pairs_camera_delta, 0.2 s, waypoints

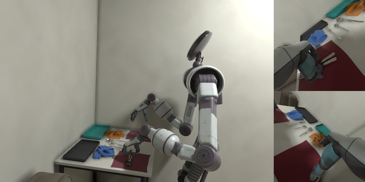R 26 287 1848, -6 99 14, -97 -2 -23, 119, tips 21 -14 152, 30 130 154, 6 130 155. L -49 487 1372, -6 99 14, 98 8 -16, 9, tips 24 -38 133, 26 -79 136, 9 -54 92. Base. Camera 704, 6 -99 -14

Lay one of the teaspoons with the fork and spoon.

R: rotation rx=+0.0 ry=+0.1 rz=+0.0 | L: position x=+2 y=-23 z=+0 grip=+1 thumb thumb_x=+0 thumb_y=+0 thumb_z=+0 index index_x=+0 index_y=+0 index_z=+0 middle middle_x=+0 middle_y=+0 middle_z=+0 | base forward=+0 left=+0 turn_left=+0.0
